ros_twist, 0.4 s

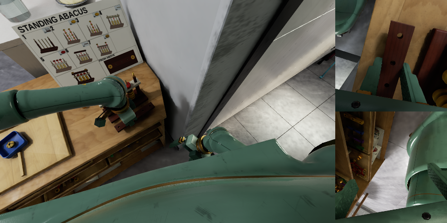R 238 -107 676, 9 56 -82, -63 -61 -48, 110. L 407 82 779, 0 0 -100, 91 41 0, 29. Camera 139 -16 1323, 44 -11 -89, -25 -97 0

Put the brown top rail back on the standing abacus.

right_twist: {linear: {x: 0.000, y: 0.000, z: 0.000}, angular: {x: 0.00, y: 0.00, z: 0.00}}
right_gripper: {position: 0.110}
left_twist: {linear: {x: 0.016, y: -0.035, z: 0.191}, angular: {x: 0.00, y: 0.00, z: 0.00}}
left_gripper: {position: 0.019}
